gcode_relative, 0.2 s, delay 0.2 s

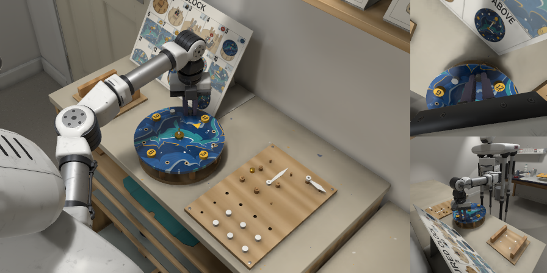R 860 188 68, -1 0 -100, 64 -77 0, 13. Base. Camera 23 -420 1020, 58 39 -72, 57 -82 2

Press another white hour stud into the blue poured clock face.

G91 G1 X0.0 Y0.0 Z0.0 A0.0 B0.0 C0.0 S25.2
